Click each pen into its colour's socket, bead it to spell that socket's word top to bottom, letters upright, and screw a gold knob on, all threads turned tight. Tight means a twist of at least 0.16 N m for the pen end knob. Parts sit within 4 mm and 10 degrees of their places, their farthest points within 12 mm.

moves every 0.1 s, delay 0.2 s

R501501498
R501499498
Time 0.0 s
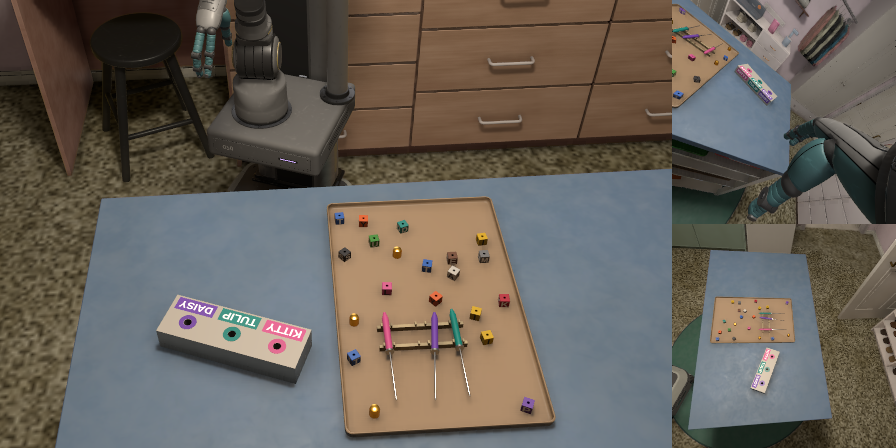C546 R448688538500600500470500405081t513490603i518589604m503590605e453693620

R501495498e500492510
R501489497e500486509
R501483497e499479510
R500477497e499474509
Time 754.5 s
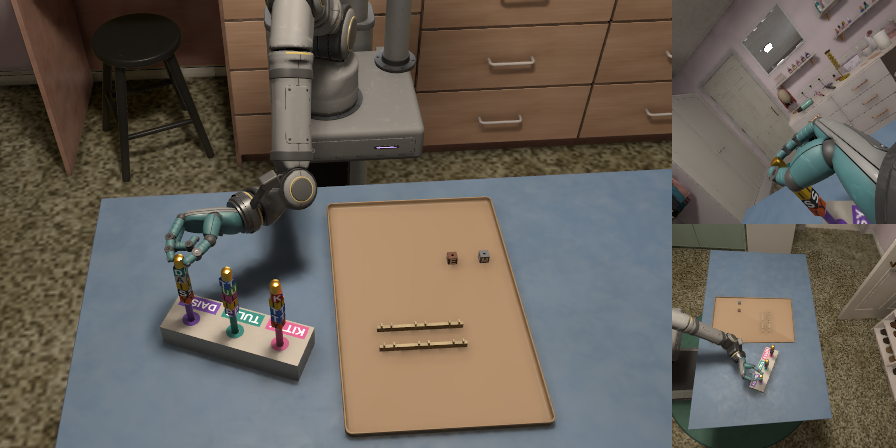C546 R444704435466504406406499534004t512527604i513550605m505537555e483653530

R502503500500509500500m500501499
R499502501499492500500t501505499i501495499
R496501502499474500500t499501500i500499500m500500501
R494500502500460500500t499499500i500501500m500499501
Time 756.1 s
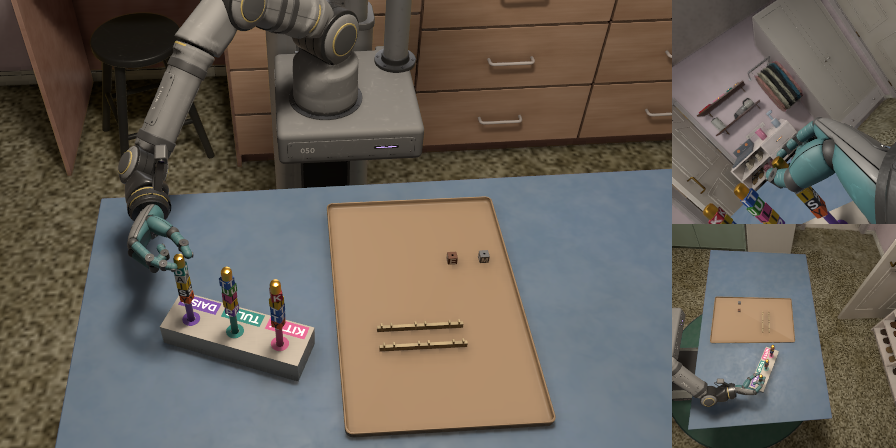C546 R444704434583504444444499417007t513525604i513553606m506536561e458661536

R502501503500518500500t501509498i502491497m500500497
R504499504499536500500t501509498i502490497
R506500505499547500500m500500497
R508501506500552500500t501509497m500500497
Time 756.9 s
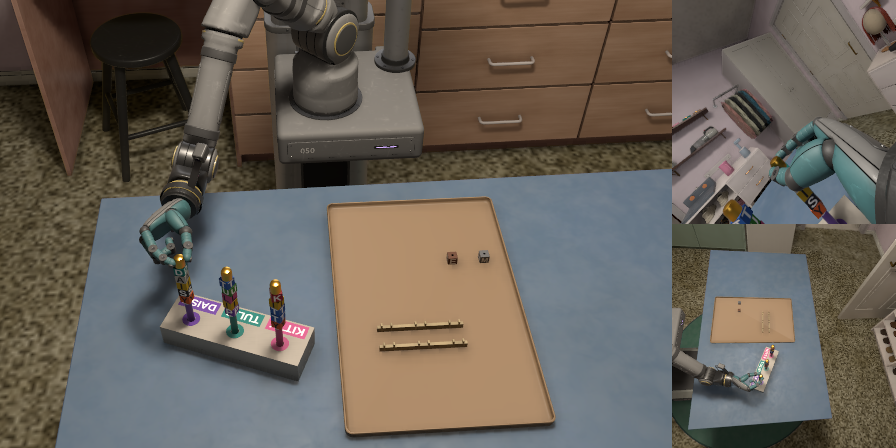C546 R444704435544503410410499456003t511528604i514550605m506536557e465652539

R509502500500559500500t504509498i501491497m500500498
R510502499501559500500
R510502499501556499500
R509503499501545498500t505510497m500501499
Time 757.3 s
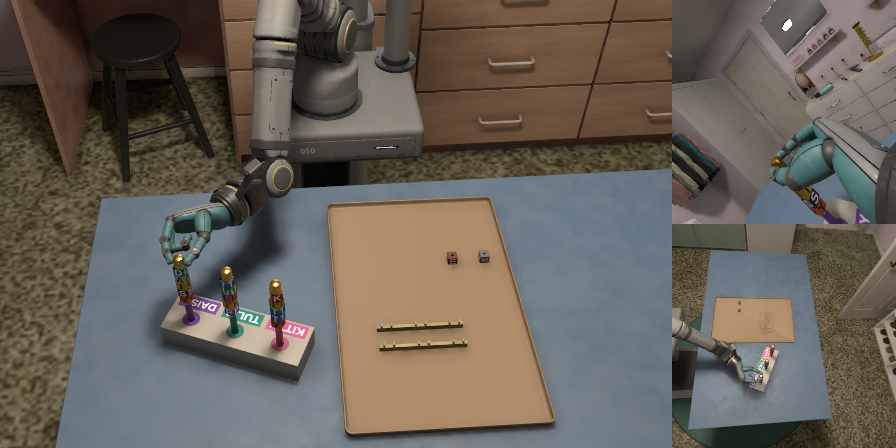C546 R444704435479503402402499521004t511528604i513550605m506537554e482653531

R506503499501533499500
R503502500500515499500
R500501501500500500500t503507498i501493498
R498500502499481500500t500503499i500497499
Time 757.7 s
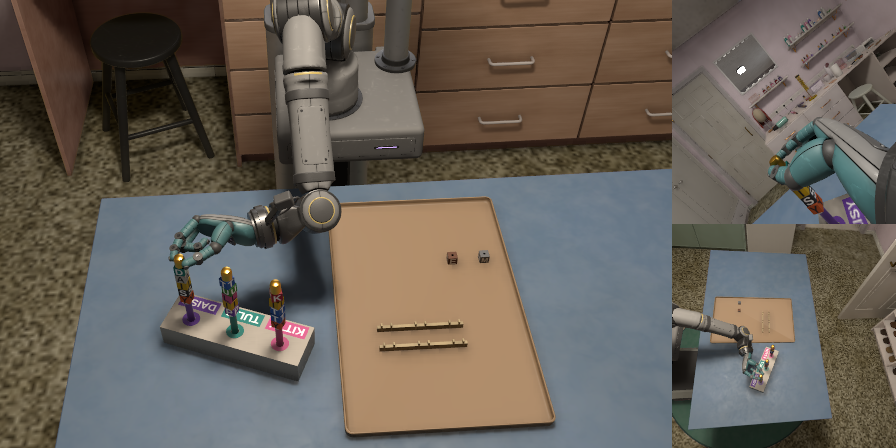C546 R445705435443505418418500557004t513528604i513551605m506538553e486661523

R495500502499465501500t499499500i500501500
R493500502500452500500t500499500i500501500
R491501503501445500500t500498500i500501500e474466541
R492504503502443499500t500497500i500501500e468476537
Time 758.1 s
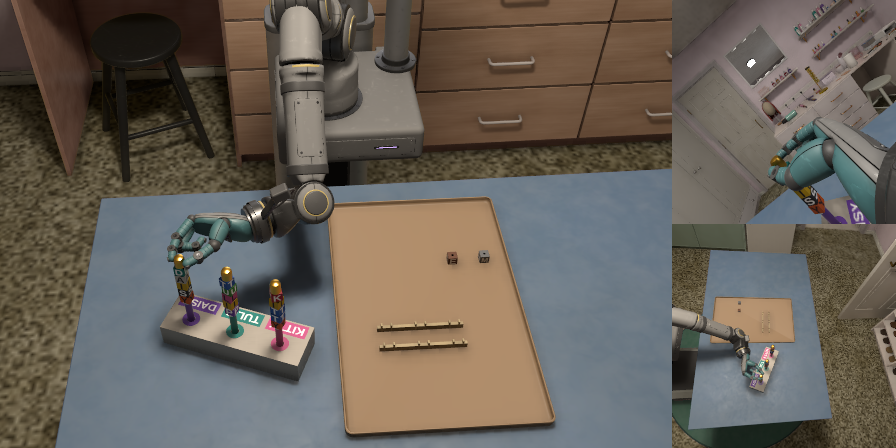C546 R445704435461503408408499539006t512527604i513553605m506538553e485658525

R492506503502444499500i500502500e462488530
R493506502503446500500m500499501
R492505500502446500500t501499500m500499505
R492504499502446501500t501499500i500501500e457522504
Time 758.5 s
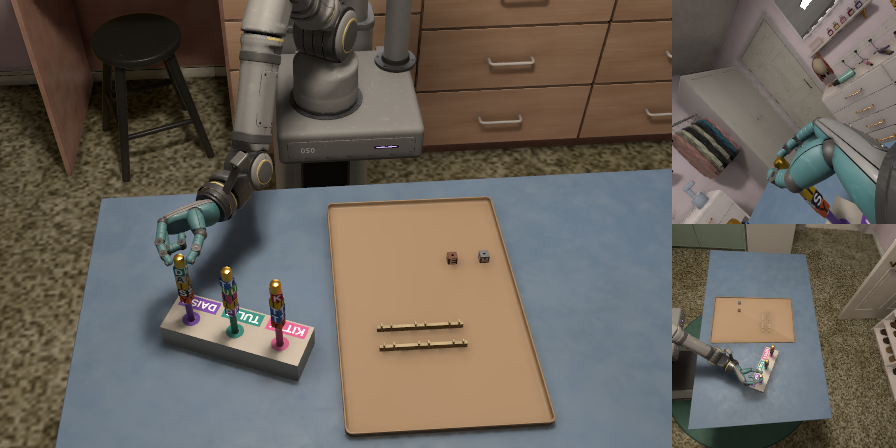C546 R444703434527503404404499473009t512524604i513555605m506537553e473650537

R491504497501444500500m500500504e457536493
R492505497502446501500
R494507498503454501500t500499501m499500502
R496507499503466501500
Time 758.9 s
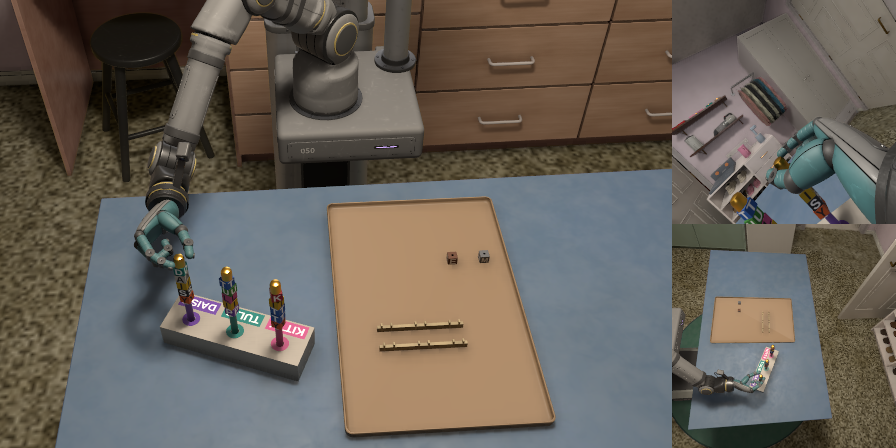C546 R444703434571503429429498429010t513524604i513556605m506536558e463655538

R498505500502480500500m500500502
R500503500501490500500m500500502
Rm500500502
Rm500500502
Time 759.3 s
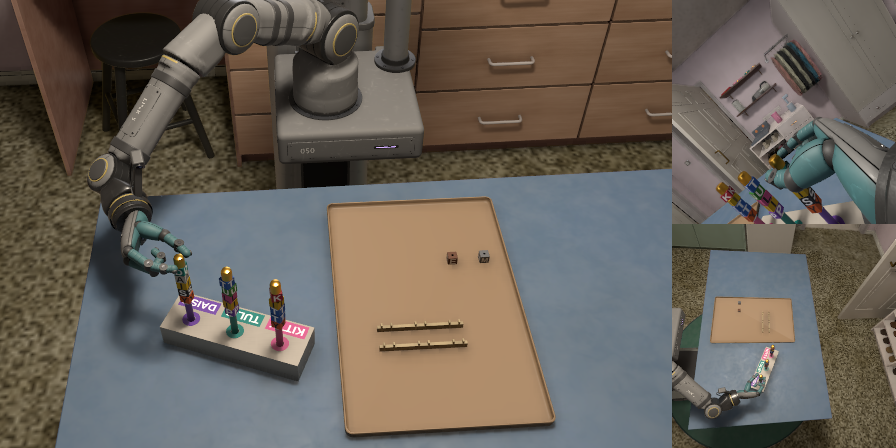C546 R443705434591505459459500409011t512523605i513556605m505536560e454669532

hold
R500501500t500503500i499499500
Rt500506500i500495500
R500501500500501500500
R500501500500506500500t501505499i501496499
